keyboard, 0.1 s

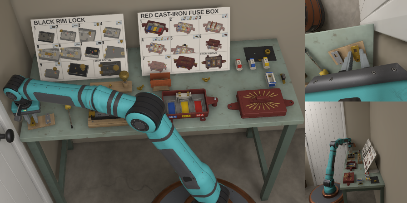R -583 1488 1089, 1 100 1, -99 2 -14, 21. Camera 1521, -3 78 62, 100 4 0

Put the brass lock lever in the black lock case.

> r7 x21
